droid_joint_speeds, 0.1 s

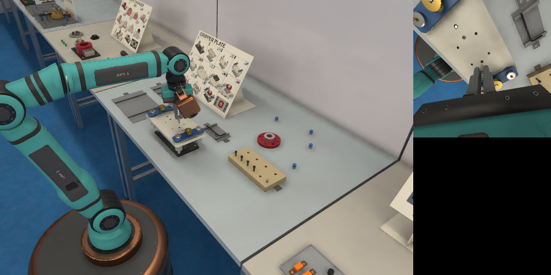R joints -7 -24 117 0 87 105, 410 41 995, 0 0 -100, 99 -15 0, 7. Base. Camera 110 -1021 1700, 29 75 -59, 93 -37 -1

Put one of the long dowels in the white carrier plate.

[0.00, 0.00, 0.05, 0.00, -0.05, 0.00, 0.96, 0.000, 0.000, 0.00]
